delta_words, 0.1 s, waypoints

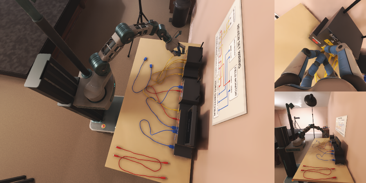R 251 962 717, 60 78 -18, -29 0 -96, 3, tips 0 -10 157, 31 0 158, 0 12 159, 8 0 143. Base. Camera 1064, -9 92 38, 100 10 0

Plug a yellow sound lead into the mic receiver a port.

R right 2 close 3t500504498i500500500m500497499r499500501 B500500500
